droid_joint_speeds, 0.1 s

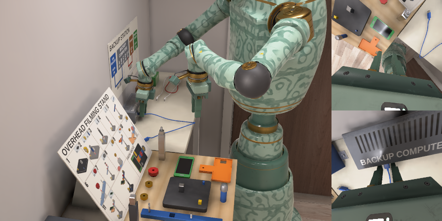R joints 45 28 -63 82 72 -96 98, 480 -183 30, 10 -3 -99, -38 -92 -1, 24. L joints 78 49 -90 130 106 -105 115, 338 177 207, 0 0 -100, 0 -100 0, 28. Torso joints 383. Base. Camera 656 1329 846, -16 -87 -47, -98 19 -1

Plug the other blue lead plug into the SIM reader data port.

[0.01, 0.06, 0.01, 0.14, 0.07, -0.10, 0.09, 0.74, 0.00, 0.01, 0.00, 0.01, 0.00, 0.00, 0.01, 0.74, 0.000, 0.000, 0.000, 0.00]
